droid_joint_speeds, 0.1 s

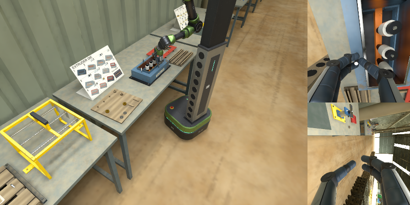R joints 67 -5 135 0 -100 1, 262 -663 1245, 35 -87 -34, 13 -32 94, 12, tips 0 -15 146, 12 14 147, -12 14 146. L joints 91 -37 125 40 -84 93, 148 372 978, 0 0 -100, 99 12 0, 0, tips 0 8 146, 12 -7 147, -12 -7 147. Torso joints 833. Base. Camera -980 1297 1846, 58 -45 -68, -61 -79 1

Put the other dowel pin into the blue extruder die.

[0.00, 0.00, 0.00, 0.00, 0.00, 0.00, 0.91, 0.000, 0.000, 0.000, 0.000, 0.000, 0.000, 0.000, 0.000, 0.000, 0.00, 0.01, -0.10, 0.01, 0.06, -0.06, 1.00, 0.000, 0.000, 0.000, 0.000, 0.000, 0.000, 0.000, 0.000, 0.000, 0.000, 0.000, 0.000, 0.00]
